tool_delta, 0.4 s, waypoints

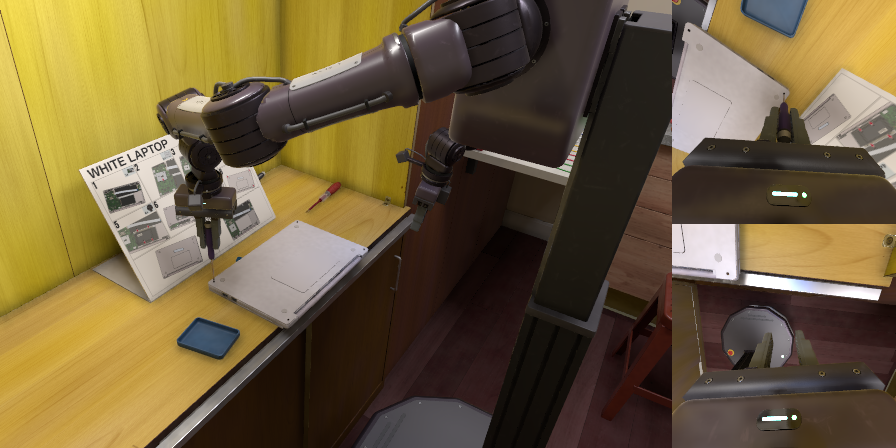R 232 659 1064, -16 99 6, 38 0 92, 32. L -228 615 880, 0 100 0, -100 0 6, 15. Base. Camera 1501, 3 54 84, 100 -5 0

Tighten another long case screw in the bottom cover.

R500500500 L499500501500500418485 B500500500
